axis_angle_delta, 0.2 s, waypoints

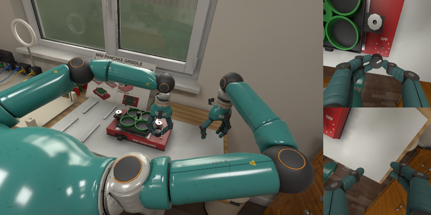R 438 -432 173, 1 0 -100, 56 -83 0, 59, tips 0 -39 146, 12 38 146, -12 37 147. L 423 -211 127, 0 0 -100, 12 -99 0, 19, tips 0 18 144, 12 -19 146, -12 -17 146. Base. Camera -126 -317 636, 81 16 -56, 26 -96 11

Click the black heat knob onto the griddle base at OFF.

right position: 0.0 0.0 0.0; gripper: 6.0; thumb: 0.0 0.0 0.0; index: 0.0 0.1 0.1; middle: 0.0 0.0 0.0
left position: 1.0 -0.5 -0.2; rotation: 0.00 0.00 1.00 16.5; gripper: 0.4; thumb: 0.0 -3.5 -2.1; index: 0.0 3.0 -1.5; middle: 0.0 3.0 -1.5
base: 0.0 0.0 0.0
